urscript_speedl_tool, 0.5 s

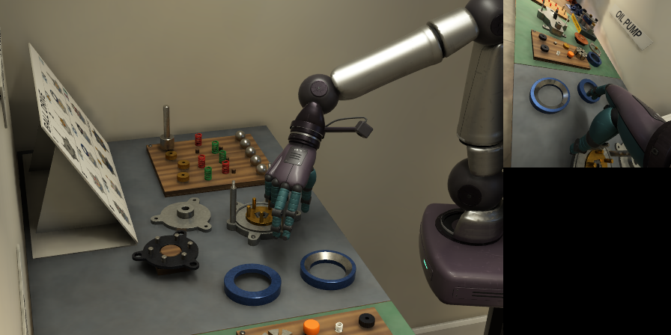R 98 787 1251, -4 100 -8, -42 -9 -90, 96, tips 15 -12 123, 24 106 124, 6 107 125, -10 40 66, -21 39 59. Base. Camera 844, 1 48 88, 100 -3 0

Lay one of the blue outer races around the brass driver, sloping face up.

speedl(in_tool([0.122, 0.052, 0.043, 0.12, -0.01, -0.04]), a=5)
rq_move(0)
set_thumb([0.000, 0.000, 0.000])
set_index([0.000, 0.000, 0.000])
set_middle([0.000, 0.000, 0.000])
set_ring([0.000, 0.000, 0.000])
set_little([0.000, 0.000, 0.000])
set_base([0.000, 0.000, 0.000])
